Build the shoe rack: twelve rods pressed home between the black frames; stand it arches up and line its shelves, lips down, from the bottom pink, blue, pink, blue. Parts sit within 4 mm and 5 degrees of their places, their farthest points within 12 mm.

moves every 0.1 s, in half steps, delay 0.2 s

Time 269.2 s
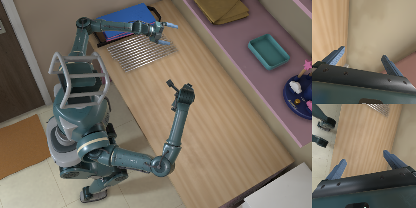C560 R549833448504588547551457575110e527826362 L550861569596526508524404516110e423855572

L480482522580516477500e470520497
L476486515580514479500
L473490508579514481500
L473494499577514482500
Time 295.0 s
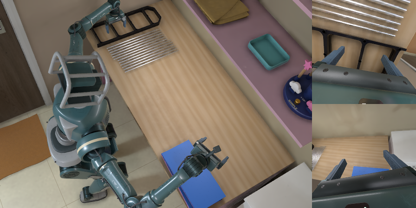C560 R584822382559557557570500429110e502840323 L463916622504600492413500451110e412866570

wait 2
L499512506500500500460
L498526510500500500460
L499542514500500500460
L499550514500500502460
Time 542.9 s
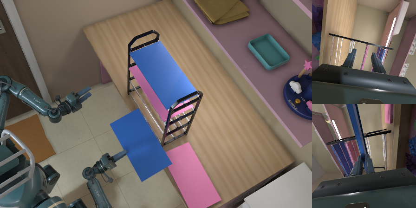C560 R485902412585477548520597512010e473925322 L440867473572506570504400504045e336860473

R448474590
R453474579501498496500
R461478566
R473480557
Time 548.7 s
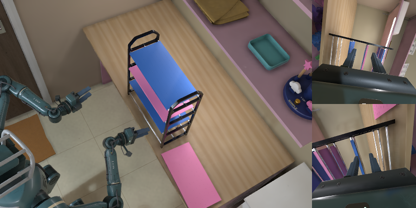C560 R518899429590518539483598496030e476916335 L440867473572506569504400504045e335860473

R558524401496512517500
R560526402493512519500
R561528404493512519500
R563530405494512517500
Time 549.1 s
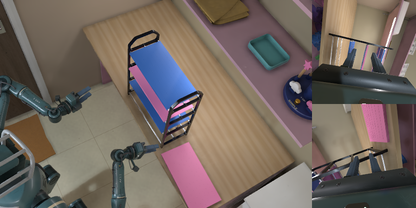C560 R530904408590531530469595494030e479914319 L440867473572506569504400504045e335860473

R565530407494512517500
R567530407494512517500
R568530410493512519500
R565528413496510517500
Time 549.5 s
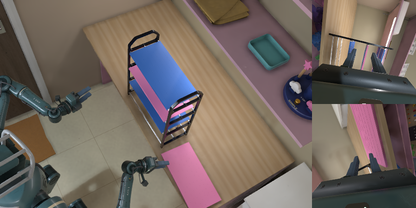C560 R544911388587544521456590492030e479911306 L440867473572506569504400504045e335860473

R559524422496510516500
R545522437495508511500
R529516458496506507500
R516508477499504506500
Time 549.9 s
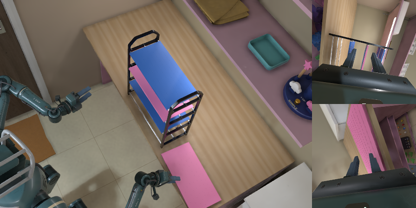C560 R556916372583554513446584493030e479909300 L440867473572506569504400504045e335860473

hold
R502500499500500500500
hold
hold
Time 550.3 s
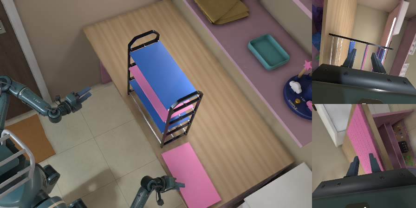C560 R560918366581558510442581493030e479908298 L440867473572506570504400504045e335860473

hold
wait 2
R507502512
R520506528
R533512548
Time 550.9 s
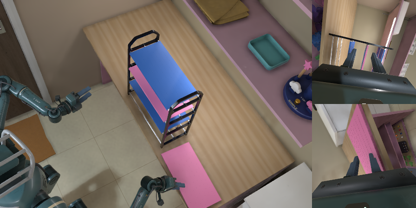C560 R560918366581558510443582493030e479908298 L440867473572506570504400504045e335860473

R542514556
R537510550
R526508537
R512512517
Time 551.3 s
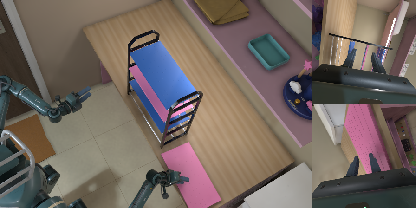C560 R568921376581558510442581493030e481909309 L440867473572506570504400504045e335860473

R503518505
R498524500
R496522499
R498514500
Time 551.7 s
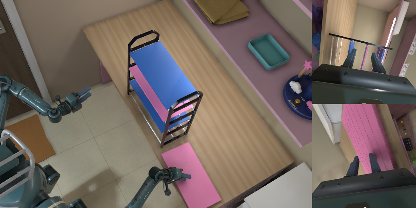C560 R570924379581558510443582493030e481909315 L440867473572506570504400504045e335860473

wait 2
R498510500
R496508499
R487506495
R476508488
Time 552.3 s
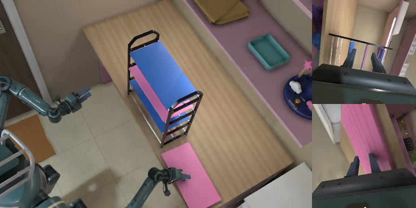C560 R570924379582557511444582493029e481910315 L440867473572506570504400504045e335860473

R471510484
R474512487
R482518491
R489522493
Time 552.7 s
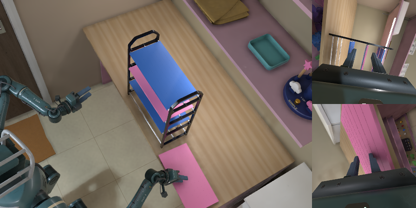C560 R565924377582557511444582493029e480911310 L439867473572506570504400504045e335860473

R491520494
R493508494
R493500494
R491492494
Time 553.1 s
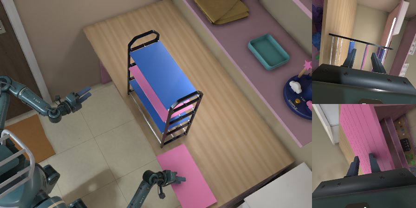C560 R563926376582557511444582493029e479912308 L439867473572506570504400504045e335860473

R485486486
R476484471e499486463
R464484454
R454482443
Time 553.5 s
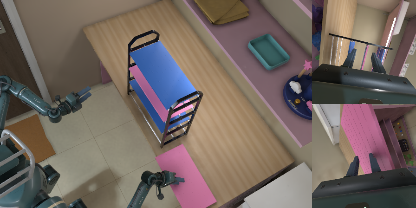C560 R560924373581558510443582493030e479911304 L440867473572506570504400504045e335860473

R457484448
R470488462
R484494480
hold
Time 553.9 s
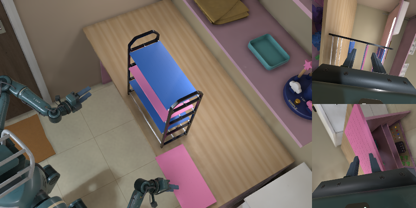C560 R552921363581557510443582493030e477908292 L440867473572506569504400504045e335860474

hold
hold
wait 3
R500504502501498494500
R497510505501496488500
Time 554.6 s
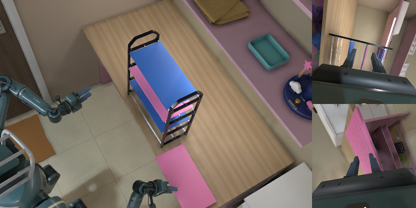C560 R551920362581558510443582493030e476906289 L440867473572506570504400504045e335860474

R492520508504492476500
R489528512507488465500
R484536515509486455500
R481540520510484451500
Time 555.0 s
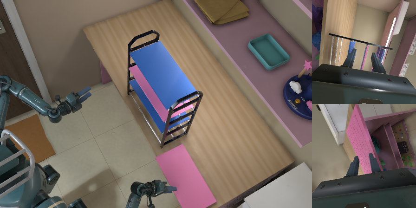C560 R550923363587547515454588493030e473908285 L440867473572506570504400504045e335860474

R480540522511480449500
R484536521512480452500
R503522521512478462500
R521508522509476473500
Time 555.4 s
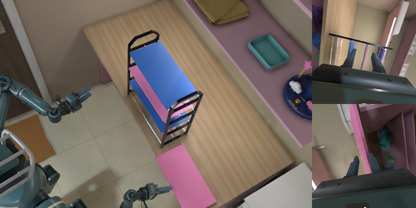C560 R546930366595517527483598496030e469914281 L440867473572506569504400504045e335860473

R527500515506480485500
R520500509502486492500
R511498507501492496500
hold
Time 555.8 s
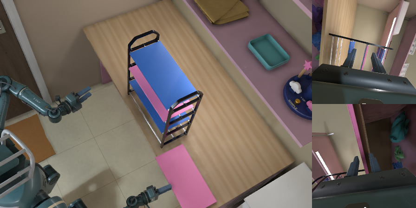C560 R549934371590495543504600502030e466920282 L440867473572506570504400504045e335860473

hold
hold
R500498498500500500470
hold
R500500500
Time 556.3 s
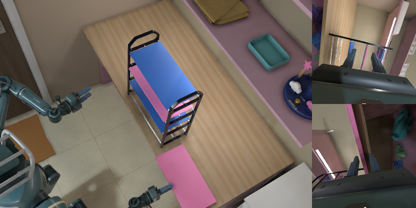C560 R550934372589494546505600502030e466920282 L440867473572506570504400504045e335860474

hold
hold
hold
hold
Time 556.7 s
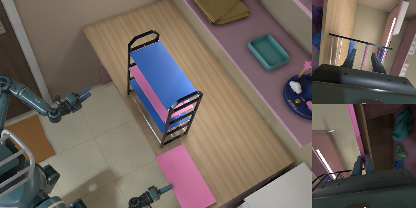C560 R550933371589493546506600503010e466920282 L440867473572506570504400504045e335860473

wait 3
R498498500500500498500
R493488496501500496500
R476478488501500494500
R453472472504498493500e494464457
R430478460503496495500
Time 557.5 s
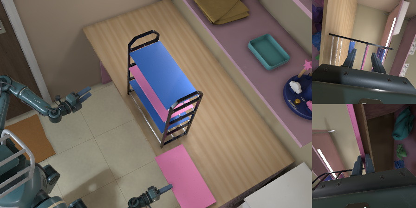C560 R549932371589492545507600503010e465920282 L440867473572506570504400504045e335860474

R413486453501494496500
R401492459500494498500
R395494474502494499500
R398494503
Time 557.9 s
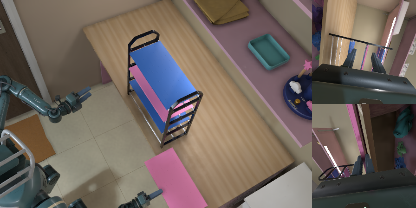C560 R533928362587489548509599505010e464909270 L440867473572506569504400504045e335860474

R407494541501498496500
R420494571503498495500
R432494588e482608553
R441492596503498497500
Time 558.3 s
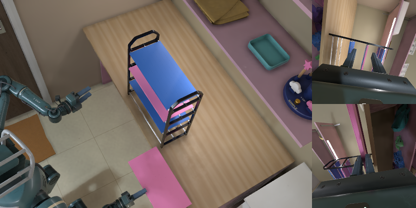C560 R511927367586488550511599506010e460912268 L440867473572506570504400504045e335860473

R444492599501498496500
R444494599501498494500
R442494599
R443494597503500497500
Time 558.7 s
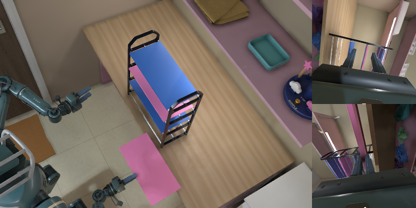C560 R500926385586485550513599507010e457929280 L440867473572506570504400504045e335860473

R443494597503500497500e478552604
R445496597503498497500
R445494597503498497500
R445494597501498496500
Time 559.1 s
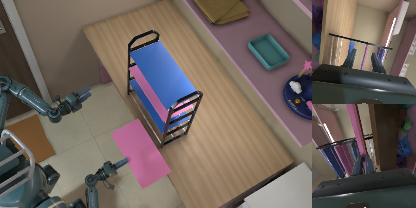C560 R487925409585482549515598509010e451945308 L440867473572506570504400504045e336860473

R443494597501498496500
R447494590503500497500
R453494579e475500582
R463494567
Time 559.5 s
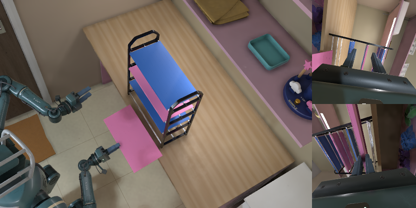C560 R475923429585479549518598511010e443950329 L440867473572506570504400504045e336860473

R471494559
R491496551
R522498543
R552498540
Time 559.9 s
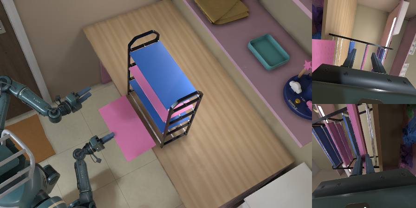C560 R469922442585479549518598511010e439948343 L440867473572506570504400504045e335860473

R571498545500498502500
R581496547497500503500
R585496548497500503500
R581498545499500504500
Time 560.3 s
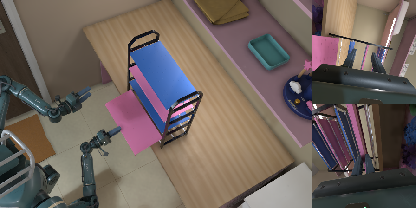C560 R483922451585481550517598510010e443943350 L440867473572506570504400504045e335860473

R578500542499500504500
R572500541497500505500
R569500538497500505500
R558500533499500506500
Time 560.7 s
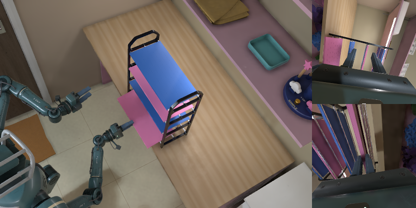C560 R497922460585483550514599509010e446937356 L440867473572506570504400504045e335860473

R544500523499500504500
R523500514
R509500504
hold
